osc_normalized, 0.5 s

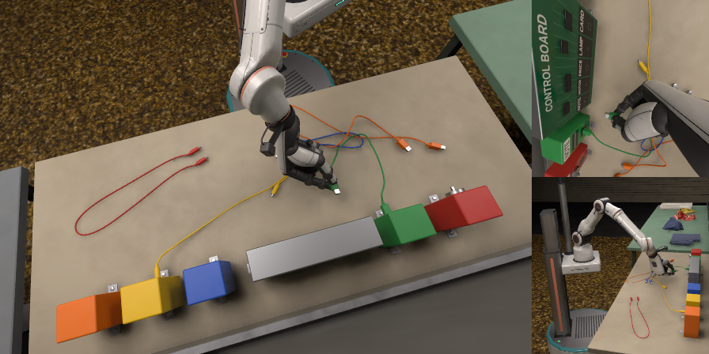R 658 -358 904, 76 55 -35, -16 -36 -92, 0, tips 34 73 169, 33 102 183, 9 61 105, -14 57 94, -30 56 84. Base. Camera 743 -598 1510, -28 16 -94, 60 80 -4

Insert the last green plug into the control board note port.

[0.271, -0.179, -0.126, 0.143, 0.166, -0.011, 1.00, 0.000, 0.000, 0.000, 0.000, 0.000, 0.000, 0.000, 0.000, 0.000, 0.000, 0.000, 0.000, 0.000, 0.000, 0.000, 0.000, 0.000, 0.000]
